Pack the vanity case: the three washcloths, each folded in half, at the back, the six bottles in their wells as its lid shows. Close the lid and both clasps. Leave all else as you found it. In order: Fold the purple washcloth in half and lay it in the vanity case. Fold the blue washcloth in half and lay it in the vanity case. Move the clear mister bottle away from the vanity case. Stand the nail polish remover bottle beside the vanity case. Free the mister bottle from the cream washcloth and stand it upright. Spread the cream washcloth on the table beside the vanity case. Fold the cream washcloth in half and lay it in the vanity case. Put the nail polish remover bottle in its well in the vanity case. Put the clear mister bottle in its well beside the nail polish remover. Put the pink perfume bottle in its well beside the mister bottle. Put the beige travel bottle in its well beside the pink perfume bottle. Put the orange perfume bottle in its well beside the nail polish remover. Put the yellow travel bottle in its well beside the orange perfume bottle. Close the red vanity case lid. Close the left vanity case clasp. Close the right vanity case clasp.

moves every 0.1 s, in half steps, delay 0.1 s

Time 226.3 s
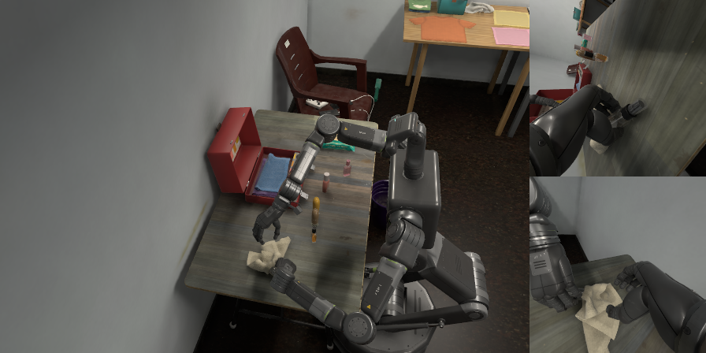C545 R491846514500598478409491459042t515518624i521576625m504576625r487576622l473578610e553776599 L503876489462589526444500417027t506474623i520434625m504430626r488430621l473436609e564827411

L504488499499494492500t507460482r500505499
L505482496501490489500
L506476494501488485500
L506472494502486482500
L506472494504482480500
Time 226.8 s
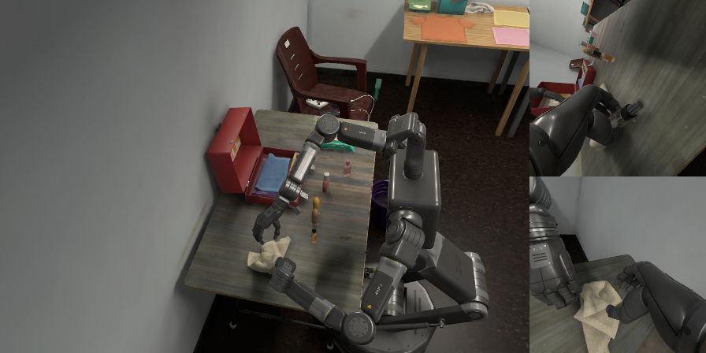C545 R491846514500598478409491459042t515518624i521576625m504576625r487576622l473578610e553776599 L504871487471593523453507412027t506474623i520434625m504430626r487430622l473436609e564825410

L506474494503482478500t509460482
L504476494501484478500
L504478494501482478500
L502478493503482478500
L502478495503482478500
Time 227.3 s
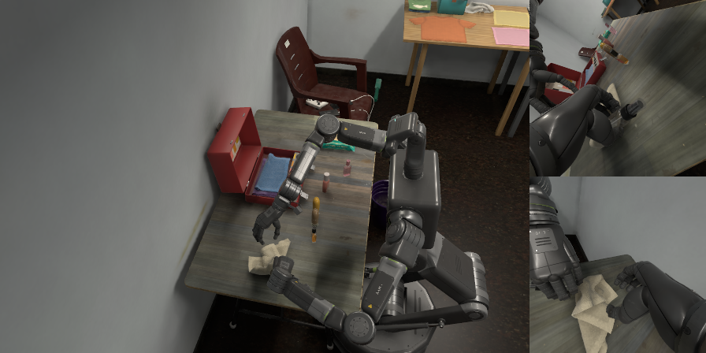C545 R491846514500598478409491459042t515518624i521576625m504576625r487576622l473578610e553776599 L506866485487597522470517406027t506474623i520434625m504430626r487430621l473436609e564823409

L502480495502484480500
L502480495502482480500
L500480494503482478500
L500480494503482478500
L501482496502484480500
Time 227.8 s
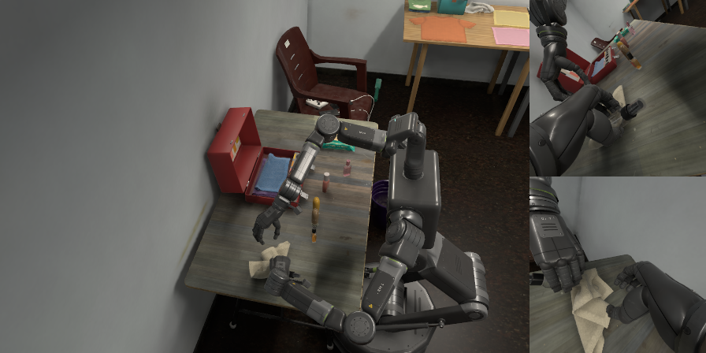C545 R491846514500598478409491459042t515518624i521576625m504576625r487576622l473578610e553776599 L506861484503597523490524403027t506474623i520434625m504430626r487430621l473436609e564821408

L501484496502484480500
L498484494501482478500
L498484494501482478500
L498486494504482480500
L496486495504482480500t510459482m500516494
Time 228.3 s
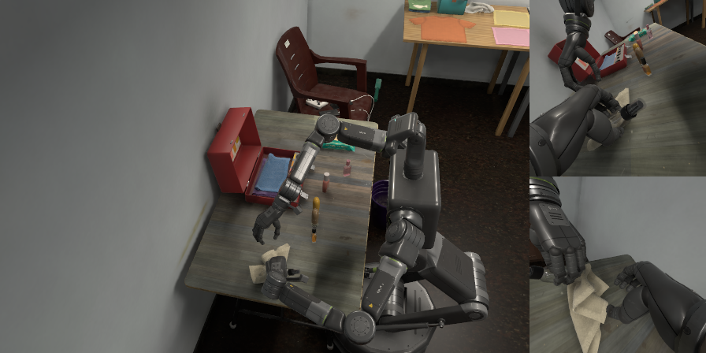C545 R491846514500598478409491459042t515518624i521576625m504576625r487576622l473578610e553776599 L506858482516595526508525403027t506474623i520434625m504430626r487430621l473436609e563820408

L496486495501482478500
L496486495501484478500
L496486495504484480500
L496486495504482480500
L498488494501482478500
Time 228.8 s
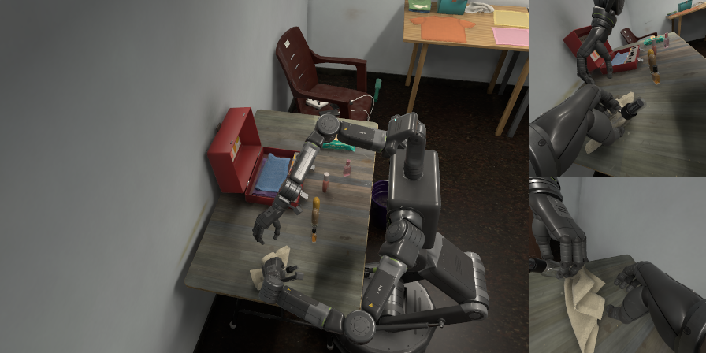C545 R491846514500598478409491459042t515518624i521576625m504576625r487576622l473578610e553776599 L505855481530590532528524407027t508474623i520434625m504430626r487431621l473436609e563819408

L497488492501482478500
L495488493501484478500
L495488493502484480500
L494490494502482480500
L494490494503482478500
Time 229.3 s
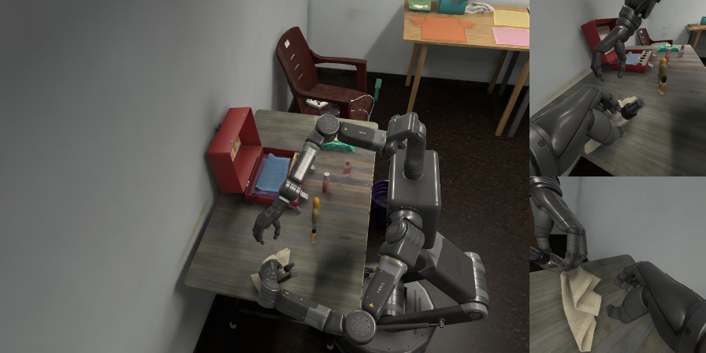C545 R491846514500598478409491459042t515518624i521576625m504576625r487576622l473578610e553776599 L504852479541582539547518413027t508474623i520434625m504430626r487431621l473436609e563818407

L494492494503482478500
L493494492502482480500
L493494492502484480500
L493494492504484480500
L491494493503482478500
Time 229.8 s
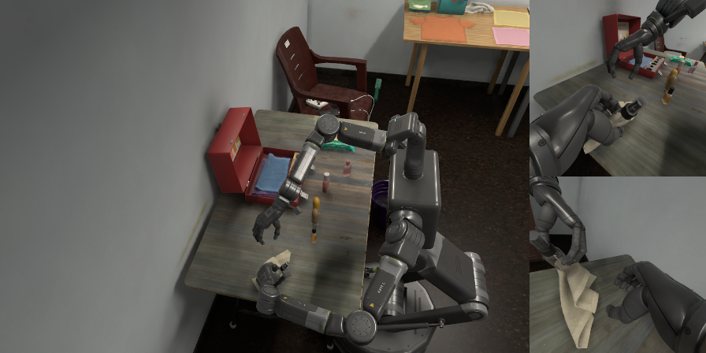C545 R491846514500598478409491459042t515518624i521576625m504576625r487576622l473578610e553776599 L501850477550572548563509423027t508474623i520434625m504430626r487431621l473436609e563817407

L493494492501482478500t508459481i500524490r500504500
L493494492502482480500
L492494490501482478500
L493496492501484478500
L493494492502484480500r501505499
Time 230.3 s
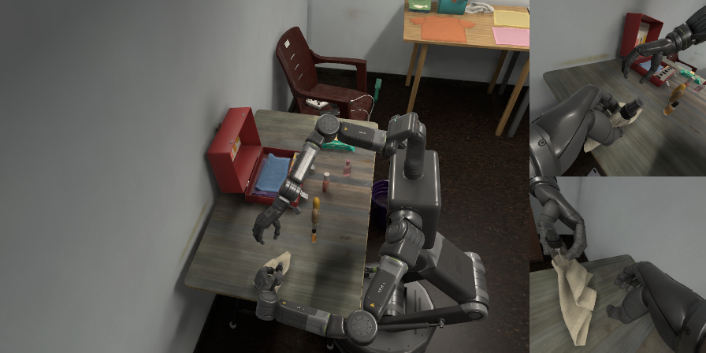C545 R491846514500598478409491459042t515518624i521576625m504576625r487576622l473578610e553776599 L499849474555559559576495435027t508474623i519434625m504430626r487431622l473436609e564816406

L495494491502484480500
L495494493502484480500e497470491
L497496497502486482500e492454490
L496494495502488487500e493456492
L499496496501492491500
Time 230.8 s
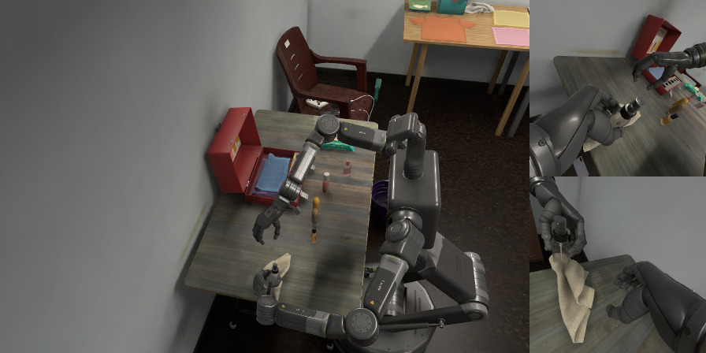C545 R491846514500598478409491459042t515518624i521576625m504576625r487576622l473578610e553776599 L497848473555549568582483446027t508474623i519434625m504430626r487431622l473436609e563809404

L499498496501494496500e497486497
hold
hold
hold
hold
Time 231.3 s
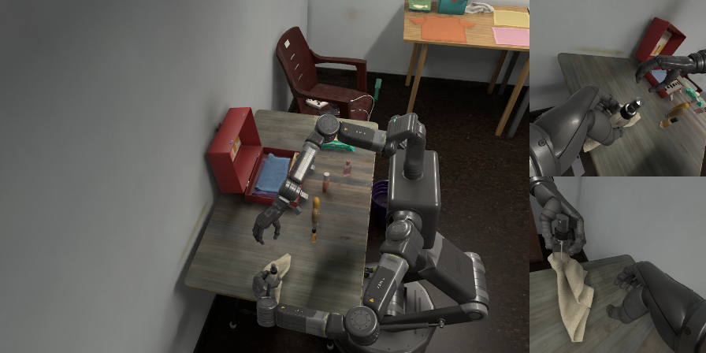C545 R491846514500598478409491459042t515518624i521576625m504576625r487576622l473578610e553776599 L496848472554547569583481448027t508474623i519434625m504430626r487431622l473436609e563807403

hold
L502496499t507459482
L501494496503498501500
L499492492504494505500
L497490486507492508500
L496486482510490511500
L494484477513488512500
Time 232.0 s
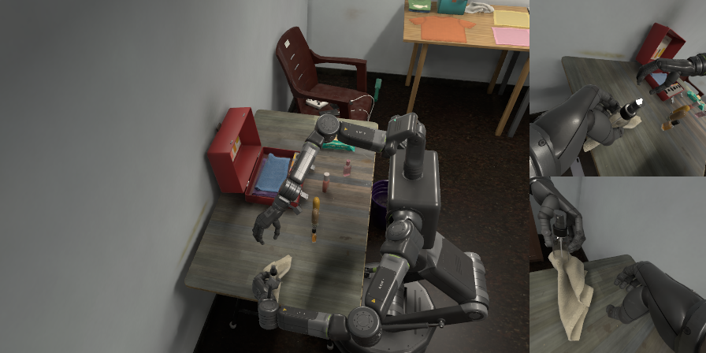C545 R491846514500598478409491459042t515518624i521576625m504576625r487576622l473578610e553776599 L495847470549546574586487451027t507474623i519434625m504430626r487431622l473436609e566806401

L493484475515488514500
L493484475515486514500
L491484475513486514500
L493484475513486514500
L491484475515484514500
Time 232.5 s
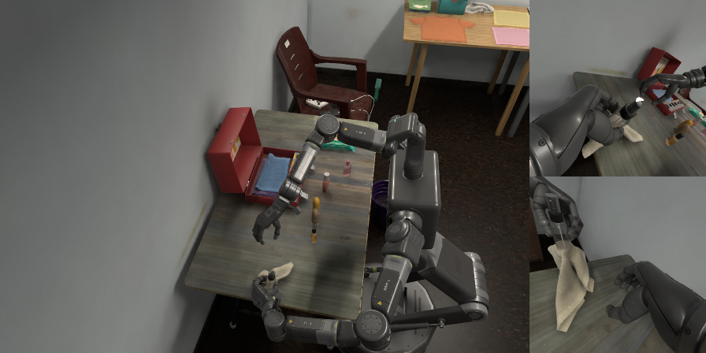C545 R491846514500598478409491459042t515518624i521576625m504576625r487576622l473578610e553776599 L492843463534542584592504461027t507474623i519434625m504430626r487431622l473436609e572805398

L492482477515484512500
L492482477514484510500
L492482477513482508500
L492482477513480508500
L492480477511480509500
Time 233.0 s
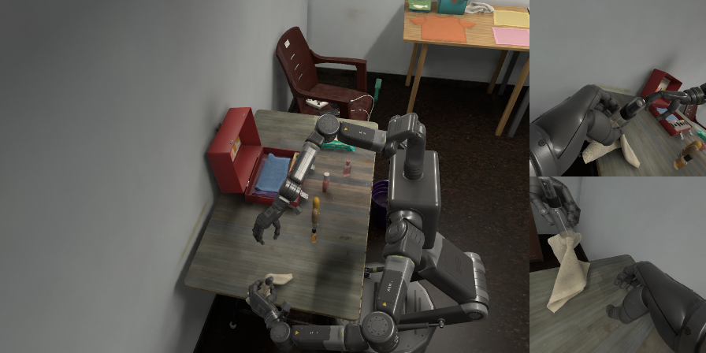C545 R491846514500598478409491459042t515518624i521576625m504576625r487576622l473578610e553776599 L489838457516533593596517477027t507474623i519434625m504430626r487431622l473436609e576803396

L491480480511480507500
L492482482513480506500
L493484486511484507500
L496486489508488506500
L497488492505492502500
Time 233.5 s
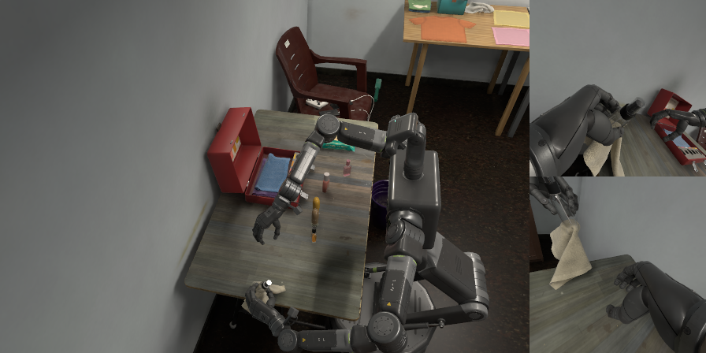C545 R491846514500598478409491459042t515518624i521576625m504576625r487576622l473578610e553776599 L485834452498523597597525496027t507474623i519434625m504430626r487431622l473436609e579800395

L499494496503496501500
L500496500503498501500
hold
hold
hold
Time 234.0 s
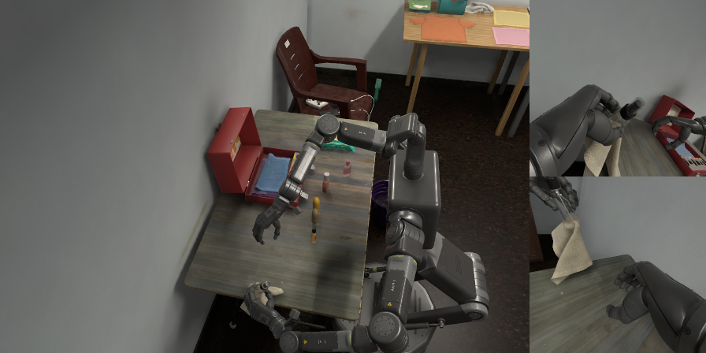C545 R491846514500598478409491459042t515518624i521576625m504576625r487576622l473578610e553776599 L484833451495521598597526499027t507474623i519434625m504430626r487431622l473436609e579800394

hold
hold
hold
L499496504498498501500
L494498513497496499500
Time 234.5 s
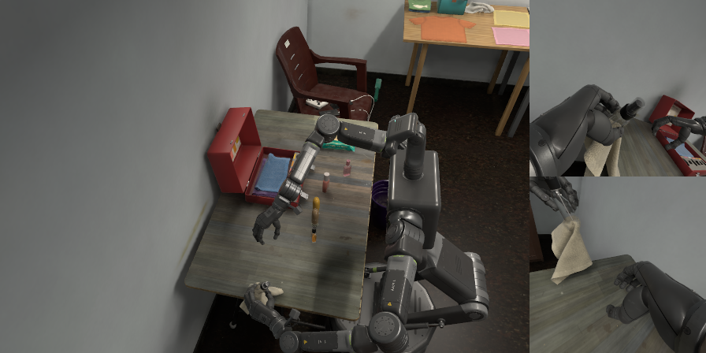C545 R491846514500598478409491459042t515518624i521576625m504576625r487576622l473578610e553776599 L484833451495521598597526500027t507474623i519434625m504430626r487431622l473436609e579800394

L488500521499494496500
L482502527498490494500
L478500533495488493500
L475500538495484493500e498520505
L474498541497482491500e496524506
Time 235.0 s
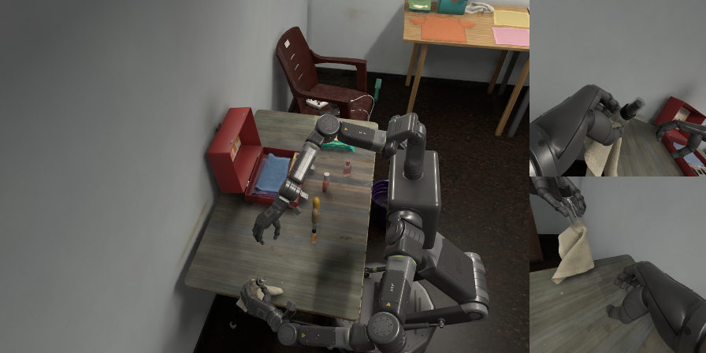C545 R491846514500598478409491459042t515518624i521576625m504576625r487576622l473578610e553776599 L480834456489524597597522506027t507474623i519434625m504430626r487431622l473436609e578802395

L474500541496478489500e494522506
L474496541496476489500e492522507
L476494536496474489500
L481494530495472487500
L485490524497470484500
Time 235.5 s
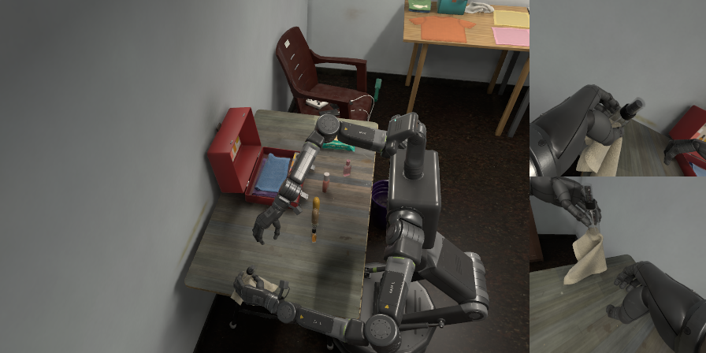C545 R491847514500598478409491459042t515518624i521576625m504576625r487576622l473578610e553776599 L472835466473529592596512524027t507474623i519434625m504430626r487431622l473436609e577808397

L491490516497468484500
L496490506499468485500e505540509
L503490497499468485500e510548511
L509492489501468485500e512546511
L514490480502466487500e512542511
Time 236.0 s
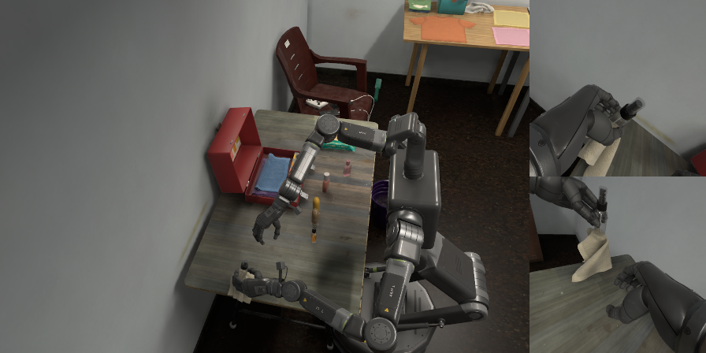C545 R491846514500598478409491459042t515518624i521576625m504576625r487576622l473578610e553776599 L469833469451536579585498553027t507474623i519434625m504430626r487431622l473436609e578818399

L519492474502468487500e515540512
L522490471502470489500e517538511
L526492470502472489500e517534511
L526496470503474490500e516530509
L524494473504478492500e515524507
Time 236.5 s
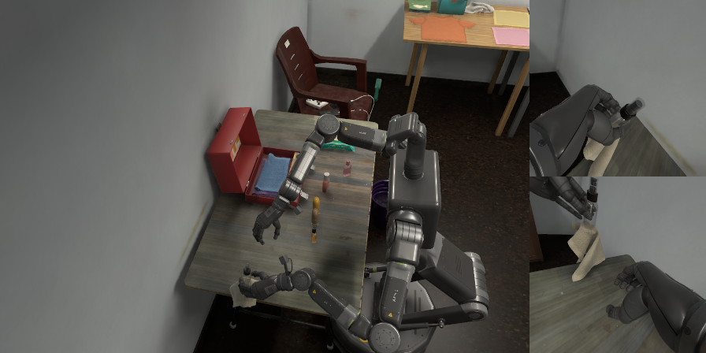C545 R491846514500598478409491459042t515518624i521576625m504576625r487576622l473578610e553776599 L473832460436541564566488574027t507474623i519434625m504430626r487431622l473436609e582827402

L522496478502482495500e513520506
L516496486501488497500e510514505
L510496492501494497500e505508502
Le503504501
Lt509459481i501524490r500505499
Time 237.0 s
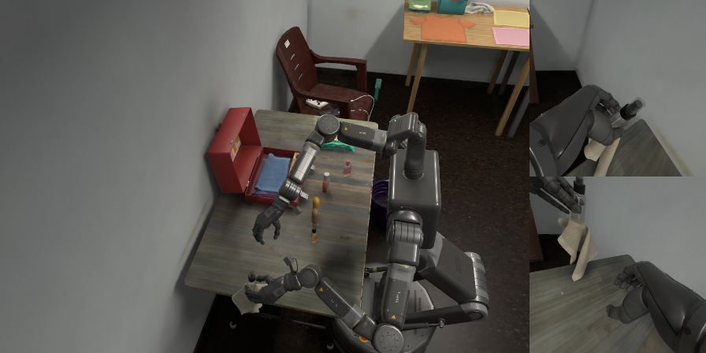C545 R491847514500598478409491459042t515518624i521576625m504576625r487576622l473578610e553776599 L477832455430543557556484581027t507474623i519434625m504430626r487431622l473436609e585831403

L501496502
hold
hold
hold
hold
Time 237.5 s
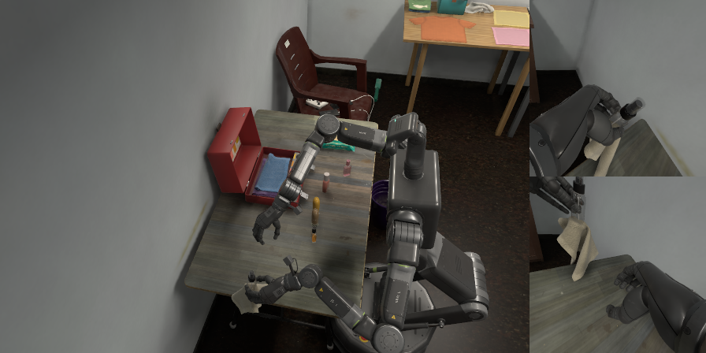C545 R491846514500598478409491459042t515518624i521576625m504576625r487576622l473578610e553776599 L477832455430543557556484581027t507474623i520434625m504430626r487431622l473436609e585831403

hold
hold
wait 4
R504496501498502501500t500496500i500503500m500503500r500503500l500504500
R506496498496504499500t500491500i500509500m500509500r500509500l500508500 L504498501
R509496495493506498500t500489500i500510500m500510500r500511500l500510499 L506498500
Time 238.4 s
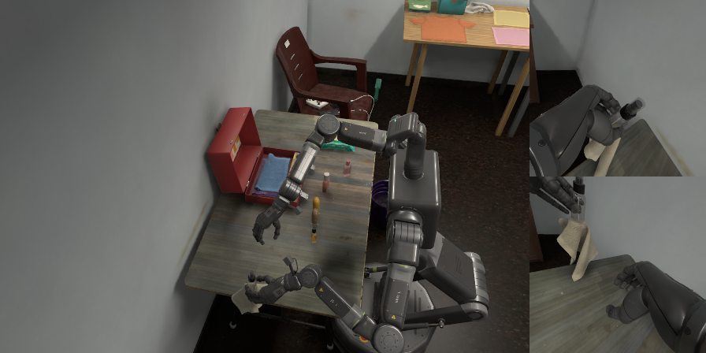C545 R491846514500597478409490459046t515516624i521578625m504578625r487578622l473580610e553776599 L477832455430543557556484581027t507474623i520434625m504430626r487431622l473436609e585831403

R511498490490510497500 L508496499
R516498486486514496500i500503500 L508496499
R518496483481516494500 L511498501
R519496481479516495500 L513498500
R519498481479518495500 L513496500
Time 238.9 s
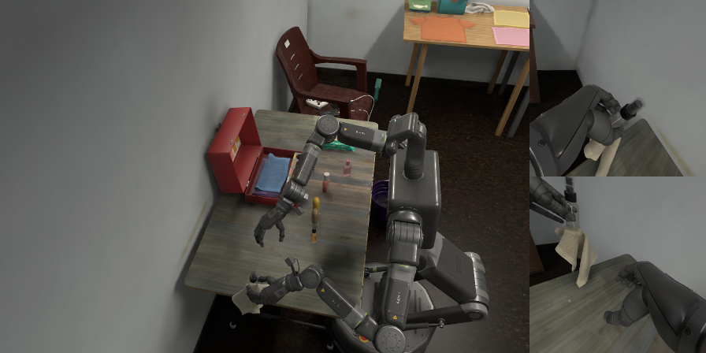C545 R495846510500594466405490471065t515507624i521586625m504587625r487588622l473589609e553780601 L479832455430543557556484581027t507474623i520434625m504430626r487431622l473436609e587831402

R521498480479518495500l500500501 L513496500
R521498480479518495500 L513496500
R521498480481518494500l500501500e499530503 L510496499
R521498480479518495500l500501500e498532501 L510498499
R520496478479518495500e500538500 L513496500e511494494
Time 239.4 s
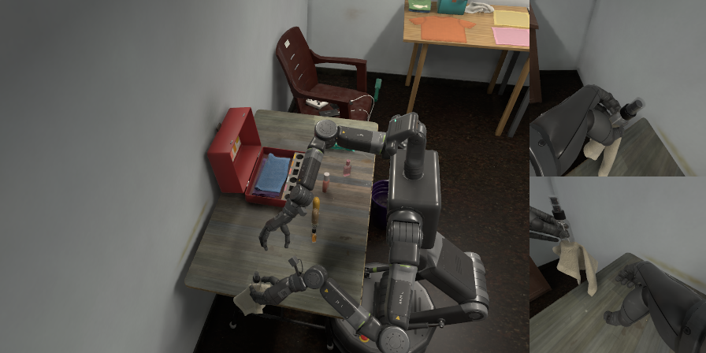C545 R499846503498586449401492489065t515506624i521586625m504587625r487588622l472590609e553789603 L481832454430543557556484581027t507474623i520434625m504430626r487431622l473436609e589831402

R519498481478518493500l500499500 L513496500e511494494
R518498479479518495500l500499500 L513496500e509496497
R516502480479520495500 L512498498
R517502477480518498500l499503499 L510496499
R516504478480518503500 L511498501
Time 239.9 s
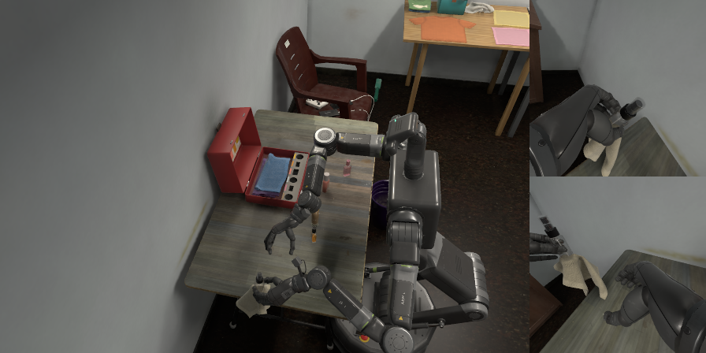C545 R503845497492575434400496508065t515506624i521586625m504587625r487588622l473586610e553802602 L484832453430543557556484581027t507474623i520434625m504430626r487431622l473436609e592830401

R513504476479518505500 L511498501
R512506475479518507500 L513496500
R512506473479518507500e509556471 L512498498
R512506473479518507500 L510498499
R510506473479518507500 L511496501
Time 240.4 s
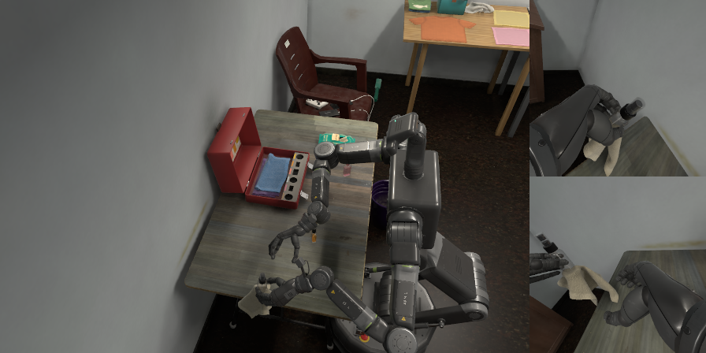C545 R506847489477561424403495525065t515506624i521586625m504587625r487588622l473587610e556817596 L486832453430543557556484581027t507474623i520434625m504430626r487431622l473436609e594830401

R509508476479518507500 L511496501
R510506475479518507500 L511496501
R512508473479518507500e525564457 L510498499
R510506473479518507500e534570452 L510498499
R510508473479518507500e544576449 L511496501
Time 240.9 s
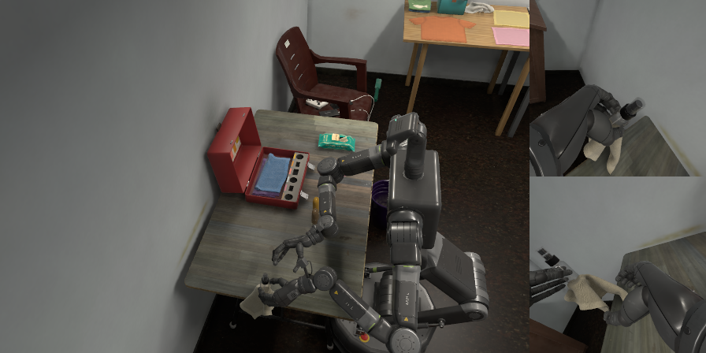C545 R507848483462546419408495540065t515506624i521586625m504587625r487588622l473587610e560830589 L489832452430543557556484581027t507474623i520434625m504430626r487431622l473436609e596831401

R510506473479518507500e547570446 L511496501
R509508476481518507500e539552448 L511498501
R507506478483516506500 L508498499
R507504483487512505500 L506498500
R505502490491508503500
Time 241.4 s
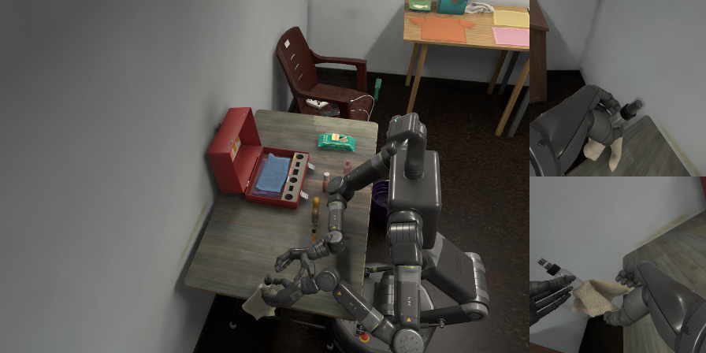C545 R508850476447529420416498555065t515506624i521587625m504587625r487588622l473587610e570846576 L491832452430543557556484581027t507474623i520434625m504430626r487431622l473436609e599832401

R502500495494504502500
hold
hold
L503498501
R503498501
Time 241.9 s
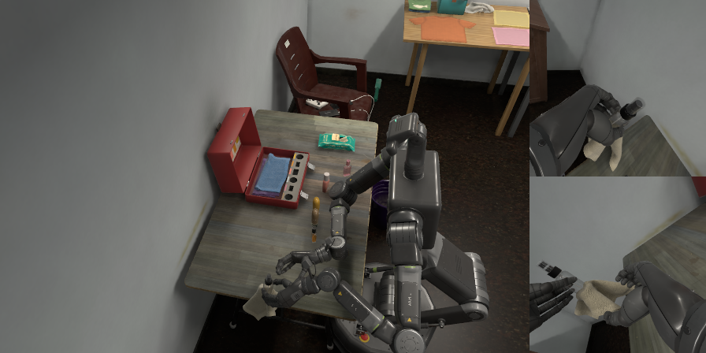C545 R509850474444524421418499558065t515506624i521587625m504587625r487588622l473587610e572847573 L491832452430543557556484581027t507474623i520434625m504430626r487431622l473436609e599832401

hold
hold
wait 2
Re491488499
Re481476500
Re475470500
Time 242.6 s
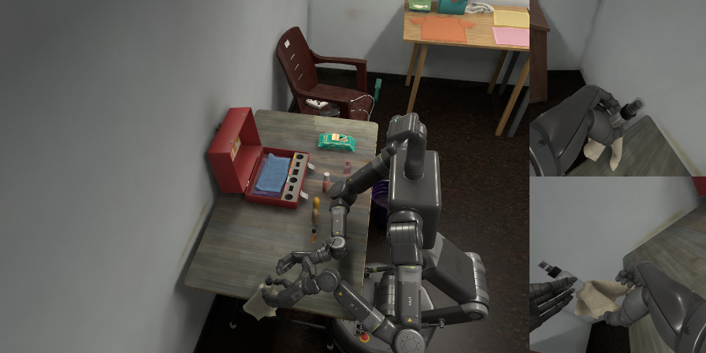C545 R509850474444524421418499558065t515506624i521587625m504587625r487588622l473587610e571845573 L492832452430543557556484581027t507474623i520434625m504430626r487431622l473436609e600832401

R498500501
L501498504t510459482i501523491m500515494
R497500499499500498500
R497502497501498497500e507510491 L502496506
R494504494e511514490 L503496508i497520492
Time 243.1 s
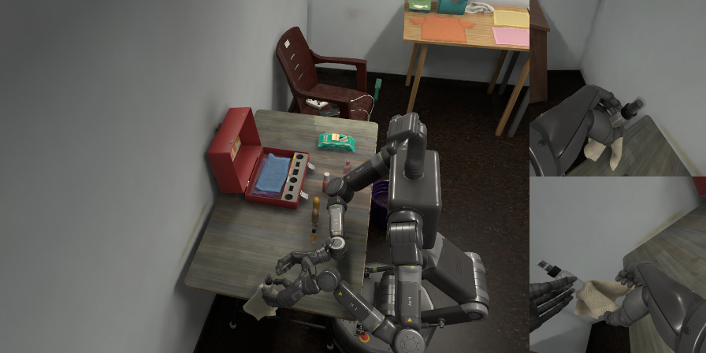C545 R508851473444525421418500558065t515506624i521587625m504587625r487588622l473587610e569843573 L492832452430543557556484581027t509474624i524435625m504430626r487431622l473436609e599832401

R491506493502498499500e511510488 L501498510
R489504491501496497500e506502487 L501498510
R488504489503496497500e501498489 L503498509t507459481i498522491
R488506489503496497500e495494487 L504498511
R488504489504496499500 L504498511
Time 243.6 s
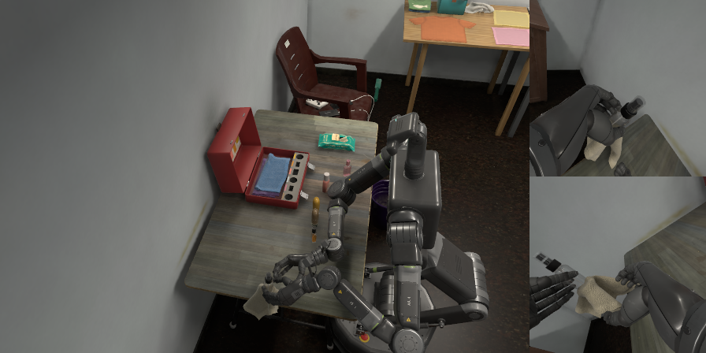C545 R505853470447528420417500555065t515506624i521587625m504587625r487588622l473587610e570844570 L492832454430543557556484581027t509474624i522434625m503430626r487432622l473436609e598832401

R490502489 L502496512
R491502486502498499500 L502498512
R490502484501498497500 L504498511e496498499
R490502484503498497500 L504498511e497498499
R491502486 L505498513e496500501
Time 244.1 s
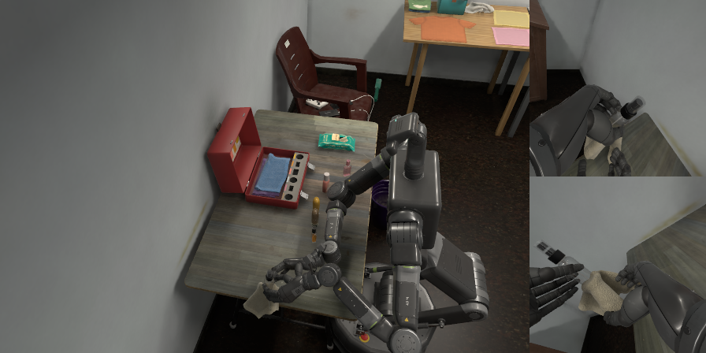C545 R502854466450530419415501553065t515506624i521587625m504587625r487588622l473587610e569842566 L493832456430543557556484581027t509474624i522434625m503430626r487432622l473436609e597832401

R491500486502498499500 L503496514e494502502
R491502486502498499500 L502498512e494502502
R491500486502498499500e490480482 L504498511e496502501
R493500486502498499500e488476483 L504496511e498502501
R494500489e488478485 L503496509e498502501
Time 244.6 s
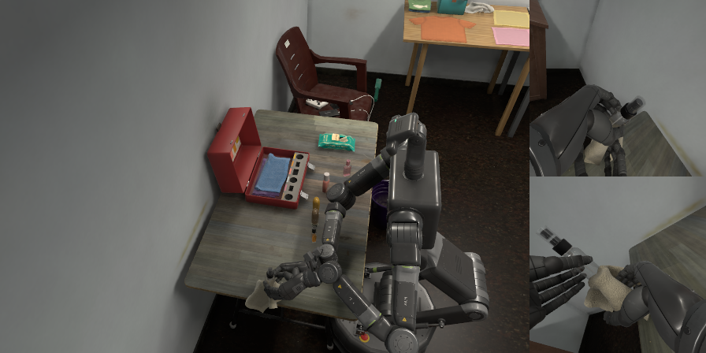C545 R500855462451532419414500552065t515506624i521587625m504587625r487588622l473587610e567839562 L493832459430543557556484581027t509474624i522434625m503430626r487432622l473436609e595833402

R495500493501500497500e490482489 L503498508e498502501
R497498497e491484493
Re494488496
hold
Lt506459481
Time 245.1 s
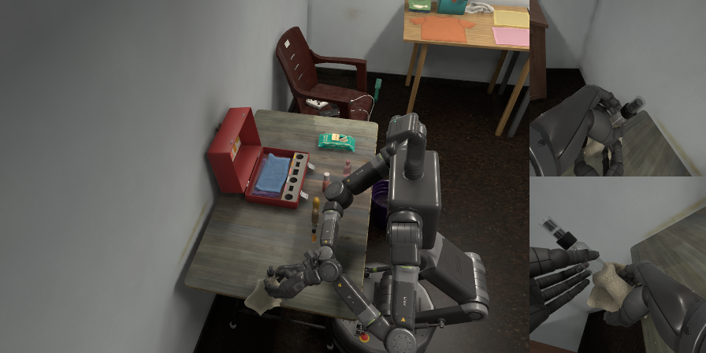C545 R499856460452534419414501551065t515506624i521587625m504587625r487588622l473587610e565835561 L494832460430543557556484581027t509474624i522434625m503430626r487432622l473436609e595833402

hold
hold
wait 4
Rt500502500i500499500m500499500r500499500l500503499
Rt500506500i500495500m500495500r500495500l500499499
Rl500499499
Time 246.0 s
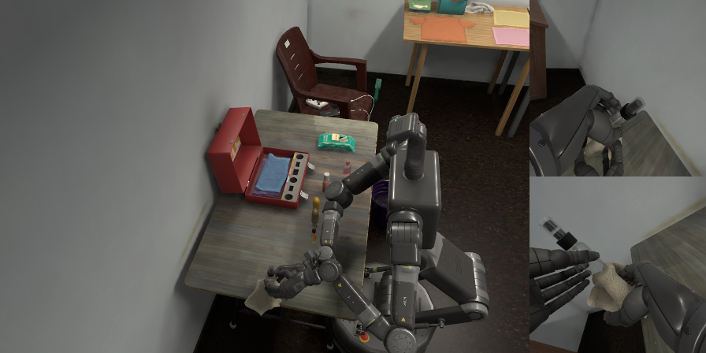C545 R499856460452534419414501551065t515507624i521586625m504586625r487588622l473587610e565835561 L494832460430543557556484581027t508474623i522435625m503430626r487431622l473436609e595833402

Rt500506500i500495500m500495500r500495500l499500499
Rt500505500i500495500m500495500r500495500l499502499
Rt500504500i500495500m500495500r500495500l499503498
Rt500504500i500495500m500495500r500495500l499506498
Rt500504500i500495500m500495500r500495500l499508498
